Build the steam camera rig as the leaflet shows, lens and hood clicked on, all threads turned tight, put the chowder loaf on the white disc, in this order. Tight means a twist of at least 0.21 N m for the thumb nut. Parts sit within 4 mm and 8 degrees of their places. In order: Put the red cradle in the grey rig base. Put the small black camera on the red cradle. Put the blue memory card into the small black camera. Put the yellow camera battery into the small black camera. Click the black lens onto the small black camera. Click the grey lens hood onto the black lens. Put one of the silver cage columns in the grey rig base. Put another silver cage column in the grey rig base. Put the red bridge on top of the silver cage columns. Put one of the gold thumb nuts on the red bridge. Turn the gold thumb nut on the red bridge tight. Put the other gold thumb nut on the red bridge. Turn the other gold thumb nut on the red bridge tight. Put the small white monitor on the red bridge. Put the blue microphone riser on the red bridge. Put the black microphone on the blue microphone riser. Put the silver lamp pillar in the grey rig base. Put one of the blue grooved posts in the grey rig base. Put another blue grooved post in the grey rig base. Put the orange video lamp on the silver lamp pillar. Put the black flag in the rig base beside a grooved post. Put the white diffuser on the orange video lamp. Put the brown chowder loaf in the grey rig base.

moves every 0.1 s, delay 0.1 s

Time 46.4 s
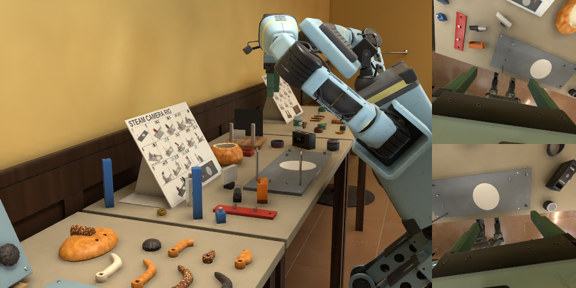C513 R588571740500600500526500597110e654522779 L547558658499600500525500597110e555531586

hold
R500498500 L500498500e497502501
R500493500e502491497 L501492500e493503503
R501486500e504484496 L501486500e492501505
R501480499500500501500e505479495 L501480500500500501500e493496506
R501475499e504476494 L501475500e495492507
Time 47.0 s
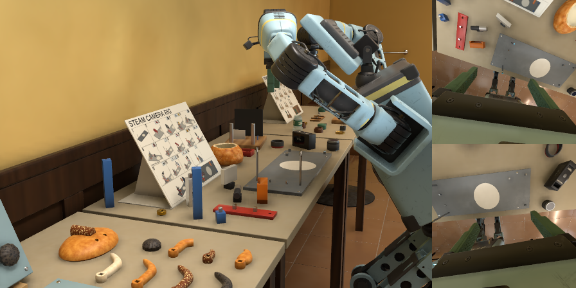C513 R588565740499600500526500597110e656516778 L547551658499600500525500597110e553530588

R501474500e503475494 L501474500e497488506
R500477500e503476496 L500477500500500500500e500484503
R500479500e503476496 L500479500e502482501
R501480500e503476496 L501479500e503480500
R501477500501500501500e504475496 L501477500500500501500e505478500
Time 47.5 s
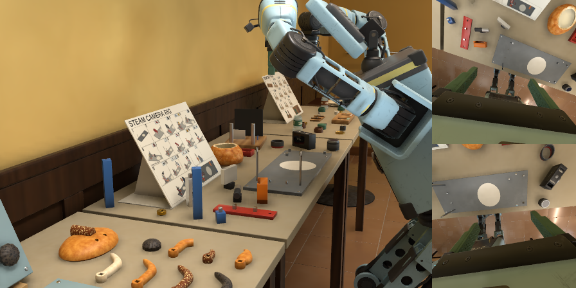C513 R588553740499600500526501597110e657506775 L547539658499600500525500597110e552524590

R500477500e504474496 L501477500e505478500
R500479499e503474496 L501479499e505478499
R500479500e503474495 L500478499e506478499
R500478500e504474495 L500479500e507479500
R501480500e503475495 L501481501e507480500
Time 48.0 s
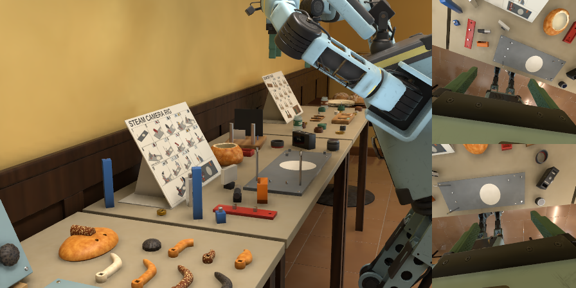C513 R588541740498600501526500597110e659491773 L548527657498600500525500597110e555511590

R500482500e503475495 L500481501e508480500
R499484500499500500500e501476495 L498484500e508482500
R498488500499500499500e500476495 L497489500500500499500e509484499
R497496501e497484496 L496497501e506491500
R497501501500500499500e496494499 L496503501500500499500e502498501
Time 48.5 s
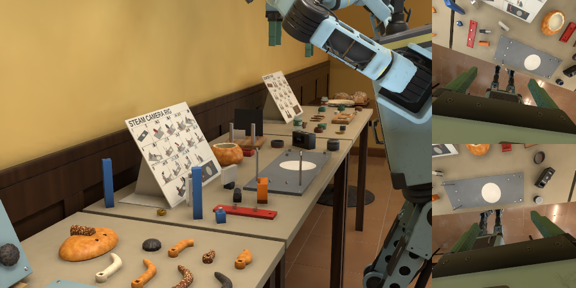C513 R588532740499600500526500597110e660476769 L547518658498600501525500597110e561500591

hold
R500498500 L500498500500500500500
hold
hold
R501502502500501500500
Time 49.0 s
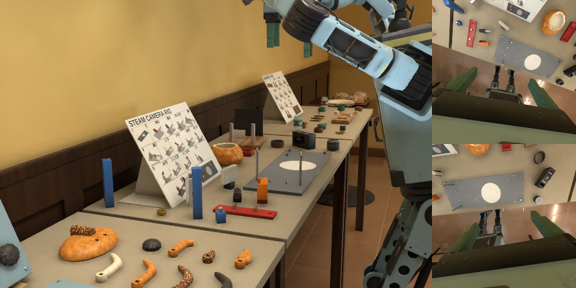C513 R588533740500600500526500597110e659476770 L547520658500600500525500597110e560501591

R501508507500502500500e500509510
R502515513500503500500e500520521
R504522519500505500500e501527527
R505530526500508501500e506527525
R506535530500509501500e511525522
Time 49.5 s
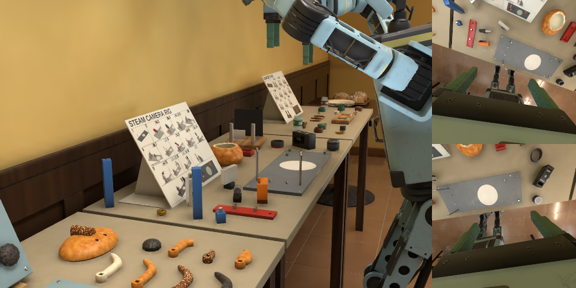C513 R589544749500600500534500594110e660487780 L546519658500600500525500597110e560501591

R507540533500510500500
R507542534500510500500
R506542534500510500500
R506539532500510501500
R505532527501508501500
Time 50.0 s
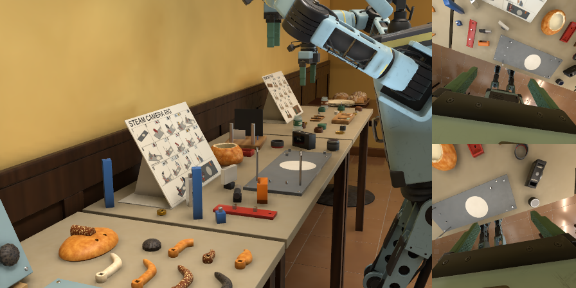C513 R593567767500600499551501586110e666502790 L546519658500600500525500597110e560501591

R504525521501506500500
R502517514500504500500
R501510508500503500500
R501504504
hold
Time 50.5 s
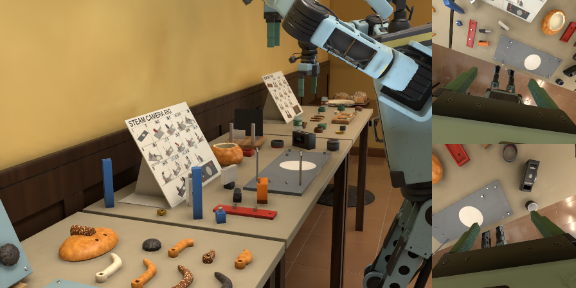C513 R594575774500600500557500582110e668507793 L546519658500600500525500597110e560501591

R500499500
hold
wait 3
R501500501
R501500502500501500500
R502499504500502501500
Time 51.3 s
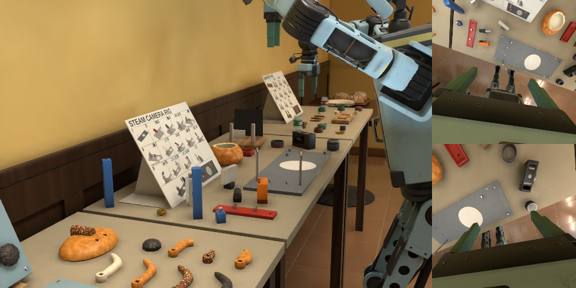C513 R594575775500600500557500582110e668507793 L546519658500600500525500597110e560501591

R503499505500503501500
R505500506499503501500e508504501
R505500507499504501500e509504501
R505500508498505501500e509505501
R506501508498505501500e511508502
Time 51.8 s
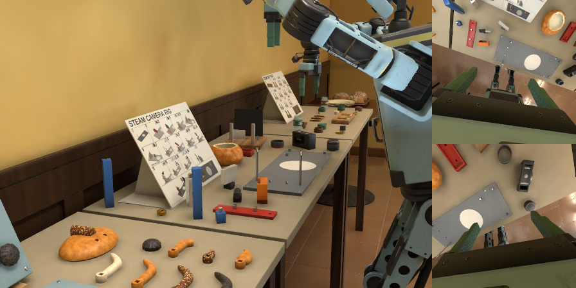C513 R597575778498600498563503577110e673510794 L547519658500600500525500597110e560501591

R507502508498505501500e512510502
R507502508498506501500e512513503
R507503507497506501500e512514503
R506504507496506502500e512514502
R505506506496505502500e511515502
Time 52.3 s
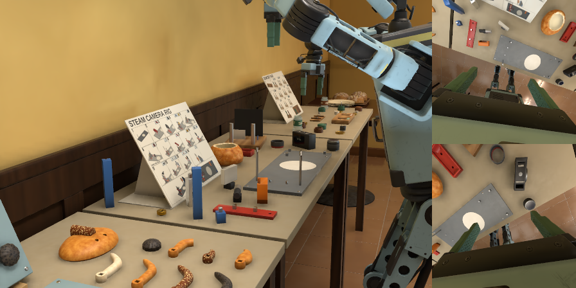C513 R600577782495600493571509570110e680517796 L547519658500600500525500597110e560501591

R504507503496505501500e509518503
R503507502496505501500e507519503
R502508500495504501500e505521503
R500508497495503501500e503522503
R497510495495503501500e499525504
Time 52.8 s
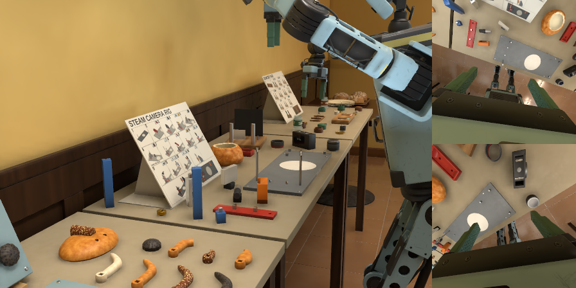C513 R602580783492599485576516563110e683526797 L546519658500600500525500597110e560501591

R495508493495502501500e497523504 Le503495499
R493508492495501501500e494522504
R491511488494499500500 Le497505501
R488506488496499500500
R488507485496498500500e485518503
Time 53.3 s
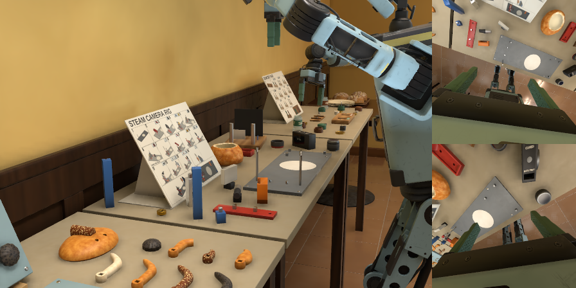C513 R597586777491596475577523560110e679541799 L546520658500600500525500597110e560501591

R486503484497497500500e482512502
R484501482498496500500e479511502
R483499482499496501500e478509501
R485502482499495499500e477508501
R484497484501495500500e477504501
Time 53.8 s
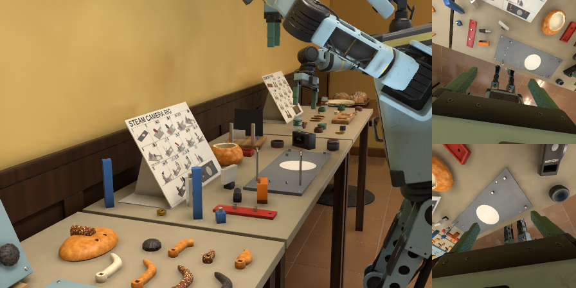C513 R589587768493595471572525564110e667547800 L546520658500600500525500597110e560501591

R485496484502495500500e476501500
R486496484503494499500e475499499
R486493486504495499500e477494499
R487494487504495499500e477493498
R488494488505495499500e478492498
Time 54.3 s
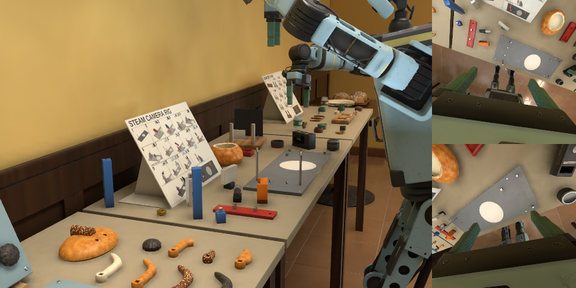C513 R582585760497597476566520573110e654546799 L546520658500600500525500597110e560501591

R489492490506496500500e480489497
R491493491506496500500e482489497
R492492493506496500500e484488497
R492493494506497499500e485487497
R492492495506498499500e485487496
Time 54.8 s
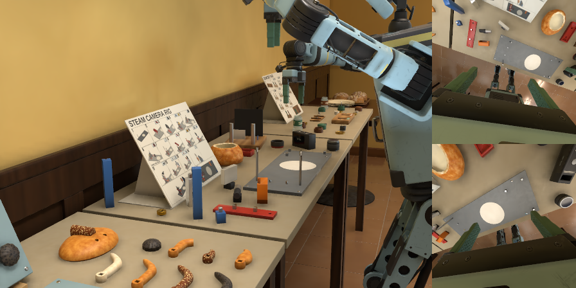C513 R577581756499599486561511579110e646541798 L546519658500600500525500597110e560501591

R494492497505498500500e488488496
R495493498505498500500e491489497
R496494498505498500500e492489497
R496494499504499500500e493490497
R497495499504499500500e495492498
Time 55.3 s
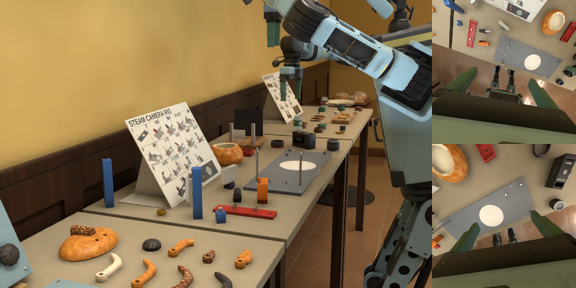C513 R574577754500600497558503582110e639533795 L547519658500600500525500597110e560501591

R498497499e496494498
R499497500502500500500
hold
hold
hold
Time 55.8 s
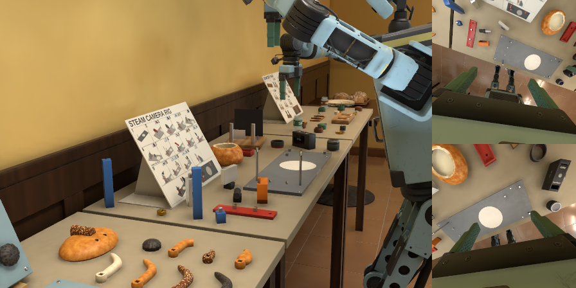C513 R573575754500600500557500582110e637531795 L547519658500600500525500597110e560501591

hold
R496503501500499501468 L499503497e501499495
R491508504 L499508493e502498488
R483515508501498502500 L497515487e503497481
R475522511502496503500 L494522481e504498474
R466529514503495504500 L492528474e506500466
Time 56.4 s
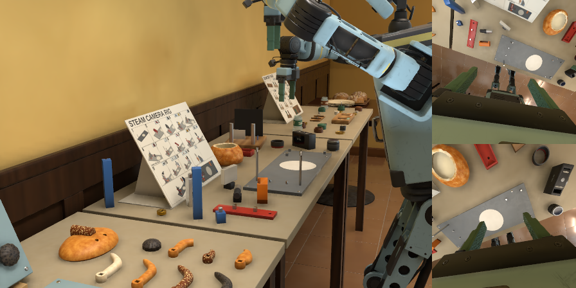C513 R568580757498600501555501583078e634534794 L546524654499600500525500597110e562500583

R459534517503495506500 L491534469e504509461
R456538519503495506500 L491539465e500519463
R455540520503494506500 L490542464e500525462
R454538520503494507500 L490541464e504523463
R455539520503494507500 L491542463e505526465
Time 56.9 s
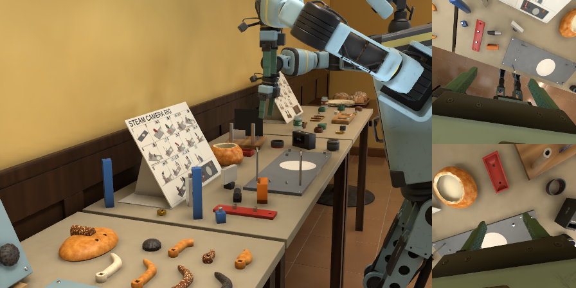C513 R545600767488599505546501589078e623542788 L541545636499600500525500597110e563509562

R456538520503495507500 L491540463e507526467
R458538519503495506500 L490541464e509525469
R464533516503495505500 L490540465e511523471
R473528511502497504500 L491537467
R485521506501498503500 L493531473
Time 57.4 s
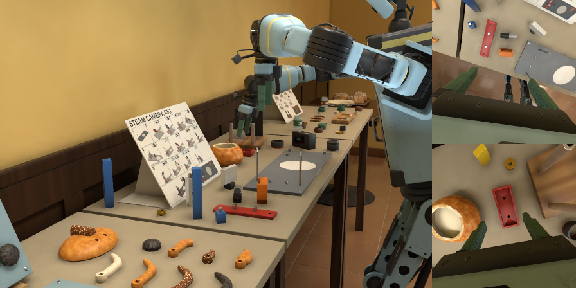C513 R524620776478597509537500593078e610551778 L535567616500600500525500597110e569523545

R494514503501499502500 L495524478
R499507501 L496516486
R500503500 L498510491
L499505496
hold
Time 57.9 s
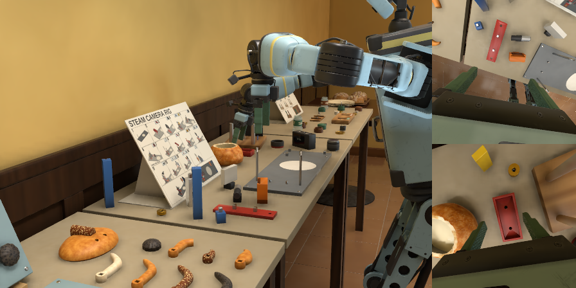C513 R521625777476597510536500593078e609554777 L533577607500600500525500597110e572528540

hold
hold
R501503501
R502508502
R504514503
R504518504499500500500
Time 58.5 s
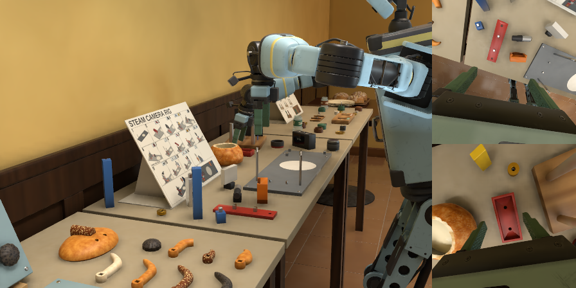C513 R522627778476597510536500593078e609554777 L533577607500600500525500597110e572528540

R503520503
R502519501
R500514500
R500510499
R500505499
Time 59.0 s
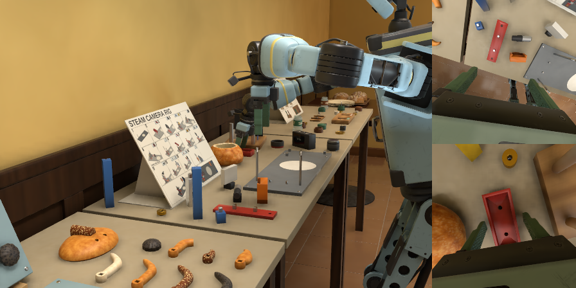C513 R523637779476597509536500593078e609560775 L533577607500600500525500597110e572528540

hold
hold
R500500500500500500460
R500500500500500500460
R500500500500500500460
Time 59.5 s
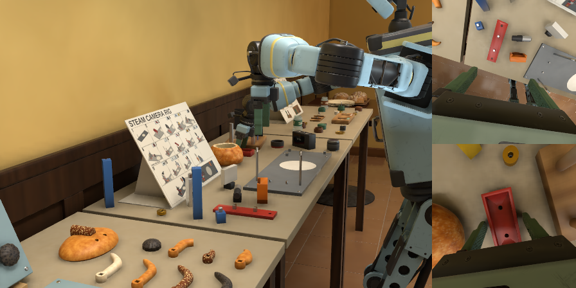C513 R523638779476597509536500593070e610560775 L533577607499600500525500597110e572528540

R500500500500500500460
R500500500500500500490
R500500500500500500490
R500500500500500500490
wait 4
R500495500
R500489500
R499478501e501486506
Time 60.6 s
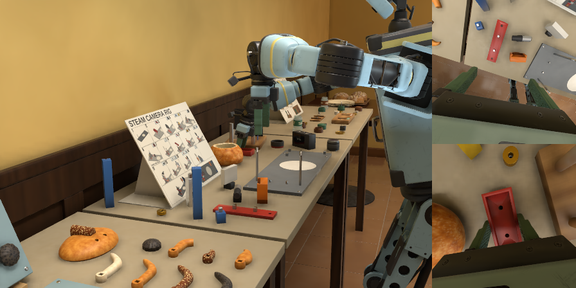C513 R523635779476597509536500593056e610559776 L533577607500600500525500597110e572528540

R500469500
R502461497
R503458491
R506461476
R509468461e502482504
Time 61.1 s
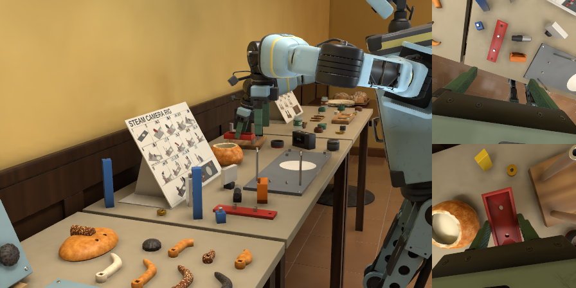C513 R525616774476597509536501593056e613549781 L533577607499600500525500597110e572528540

R511475451e499484501
R513481447500501499500e496489498
R514485445e492492494
R513485445e490492492
R513484444e487492489
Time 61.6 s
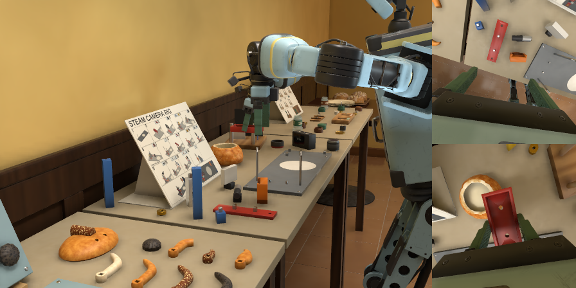C513 R530606748476597509537500593056e611544780 L533577607500600500525500597110e572528540

R514486445500500500500e485493486
R513483445e483491483
R513484445e481491479
R514486445e479493476
R513484445e479492473
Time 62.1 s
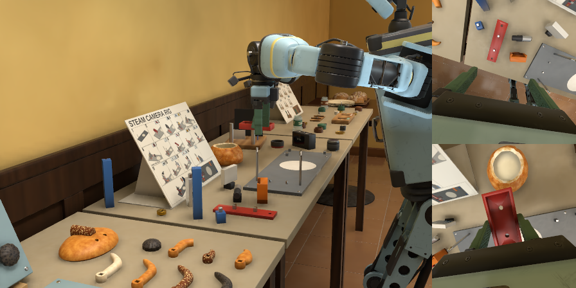C513 R538596715476597510537500593056e601538769 L533577607500600500525500597110e572528540

R513485446e478492470
R513484446500501500500e479491467
R513485446e479491464
R513485445e481490461
R513490446e482494459
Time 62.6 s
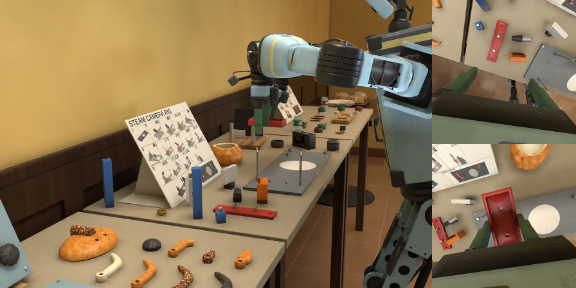C513 R546588685476597510538500592056e589533750 L533577607500600500525500597110e572528540

R512494449e485496459
R510512457e489505465
R507528468
R504543483499500500500
R502553493
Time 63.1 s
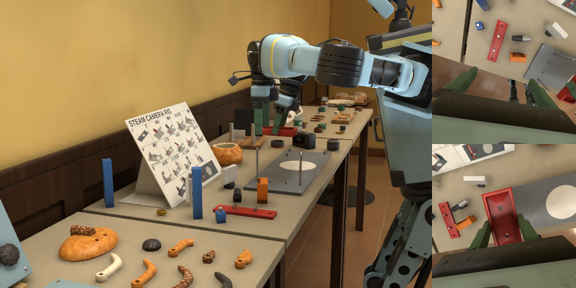C513 R550598665476597510539500592056e584538733 L533577607500600500525500597110e572527540

R500555498e499530496
R500553499e500527495
R500545500e501524496
R501535500e502519497
R501524501
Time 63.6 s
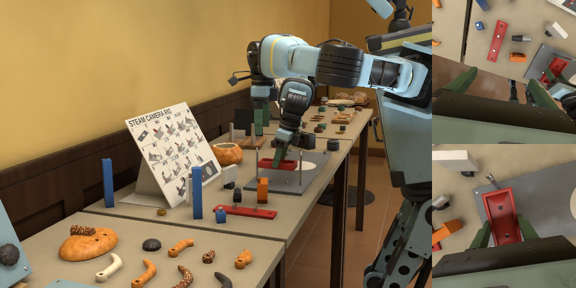C513 R551623664476597510538500592056e584551731 L533577607499600500525500597110e572528540

R500515500
R500507500
hold
hold
hold
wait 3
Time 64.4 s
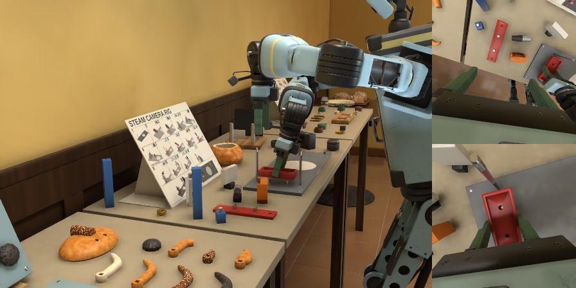C513 R551628664476597510538500592056e585555730 L533577607500600500525500597110e572528540

R500503500
R501506500501500500500
R502508500
R501508500
R501508500
R501507500
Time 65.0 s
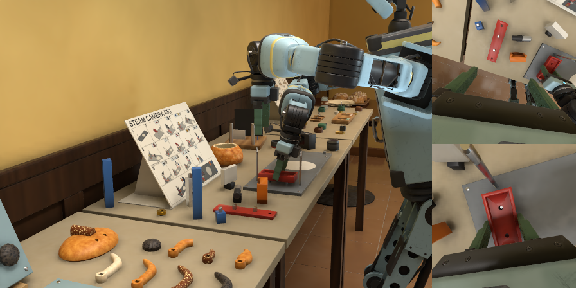C513 R551632664476596511538499592056e585558729 L533577607500600500525500597110e572528540

R500506500
R500506500
R500505500
R500503500
hold
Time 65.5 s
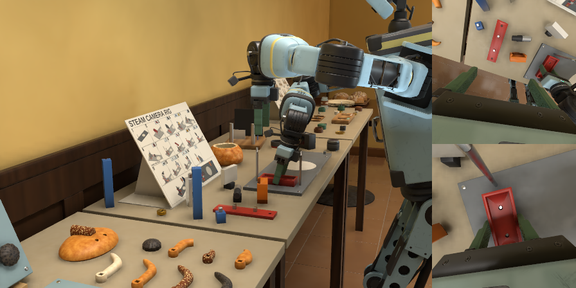C513 R551635664476596510538500592056e585559729 L533577607499600500525500597110e572528540

R500503501501500499500
hold
hold
R500501500
R500500500500501500512
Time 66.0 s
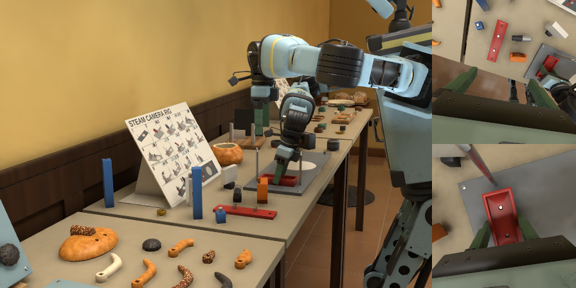C513 R551635664476596511538499592056e585559729 L533577607500600500525500597110e572528540

hold
R500499500
hold
hold
hold
R500495500
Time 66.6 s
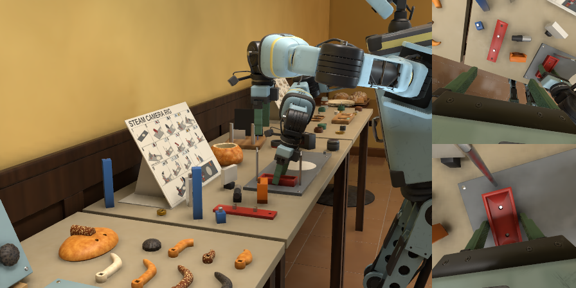C513 R551634664476596511539500592068e585559729 L533577607499600500525500597110e572528540

R500489500
R500481501e498486502
R501476503500500499503
R504479513499501499500
R508486525498503498500
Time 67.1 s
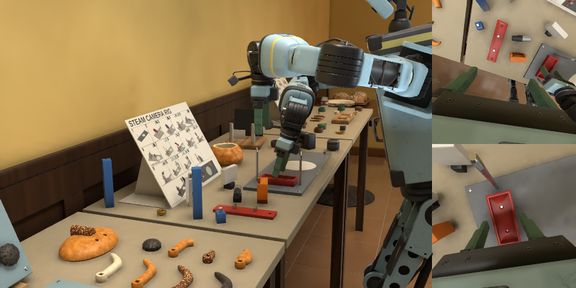C513 R552625665476597510539500592068e585553733 L533577607499600500525500597110e572528540

R512491539497504496500
R515494548496505495500e516493549
R517496553496506495500e522493553
R518495554496506495500e527495553
R518495554496506494500e532496552
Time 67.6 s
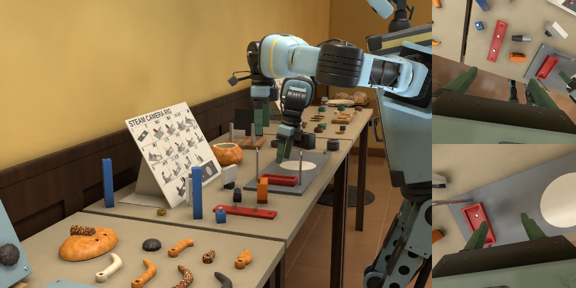C513 R559621689484599506547502588071e595550760 L533577607499600500525500597110e572528540

R518495555496507494500e536495549
R518495555496507494500e540494545
R518495555496506494500e543494541
R518495555496506495500e545494537
R518495555496506495500e546495533
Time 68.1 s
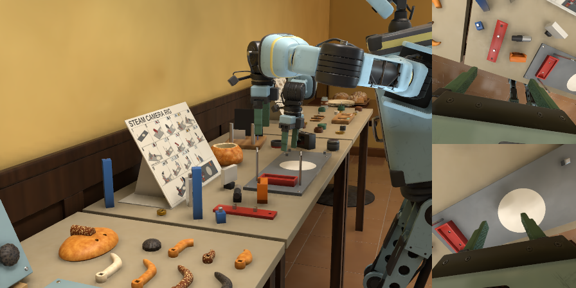C513 R569618719495600498558504581071e617547784 L533577607499600500525500597110e572528540

R518495555496506494500e546495528
R517495555496506494500e546495523
R517495554496507494500e544495518
R518495554496507494500e541495514
R518495555496506495500
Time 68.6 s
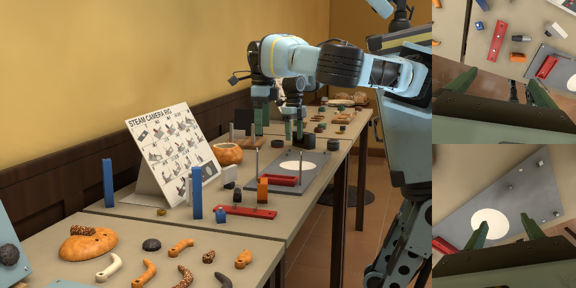C513 R579615750505599490568504573071e642544797 L533577607499600500525500597110e572527540

R517495555496506495500
R517495555496506494500
R517494554496506494500
R518495554496506494500
R517495554497506495500
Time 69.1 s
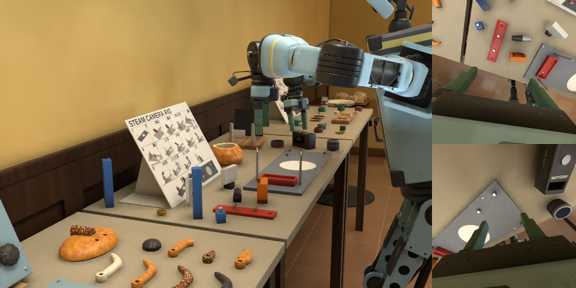C513 R589612780513597480577503564071e658544800 L533577607500600500525500597110e572528540

R516495553497506495500
R515496548496506495500
R513499539497505496500e499497500
R509502530499503497500
R505506517500502498500
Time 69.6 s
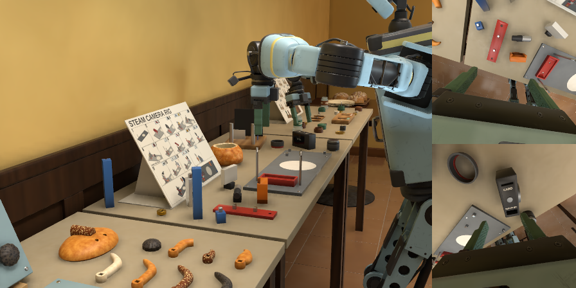C513 R597610805518594472583501556071e659543800 L533577607499600500525500597110e572527540

R502510506500501499500
R500506501
hold
hold
hold
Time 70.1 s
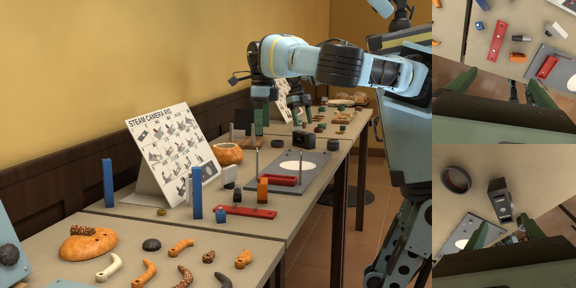C513 R598613808519594472584500555071e659544800 L533577607499600500525500597110e572527540

hold
R501505500
R502510499
R503516499500499500500
R503521499
R503523499
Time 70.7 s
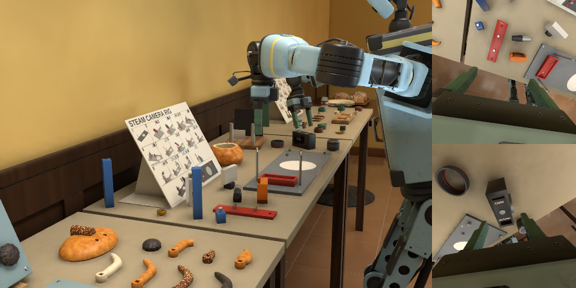C513 R599618808519594472583500556071e658545800 L533577607499600500525500597110e572527540

R501521499
R500517500
R500512500
R500506500
hold
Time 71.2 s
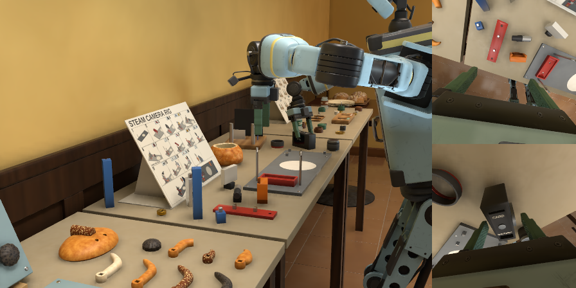C513 R600627808519594472583499556071e657548799 L533577607500600500525500597110e572527540

hold
R500500500500500499460
R500500500500500499460
R500500500500500500460
R500500500500500500460
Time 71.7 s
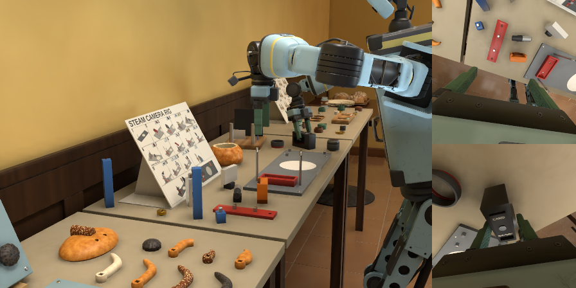C513 R600627808520594472583499556048e656548799 L533577607500600500525500597110e572527540

R500500500500500500490
R500500500500500500490
R500500500500500500490
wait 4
R500495500
R500488500
R500478500
R499470498
